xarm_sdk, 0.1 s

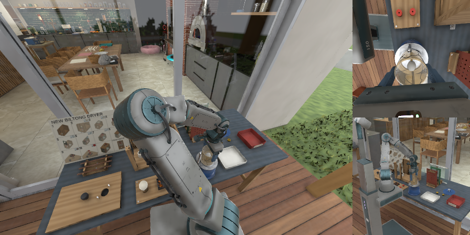R 345 -108 185, 0 -1 -100, 99 14 0, 78. Base. Camera 8 135 757, 75 -14 -65, -18 -98 0
arm.set_servo_cartesian([344.7, -108.4, 184.6, -179.9, 0.6, 97.9])
arm.set_gripper_position(601)
base.move(0.0, 0.0, 0.0)

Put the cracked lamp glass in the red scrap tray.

arm.set_servo_cartesian([344.7, -108.3, 218.5, -180.0, 0.6, 97.9])
arm.set_gripper_position(553)
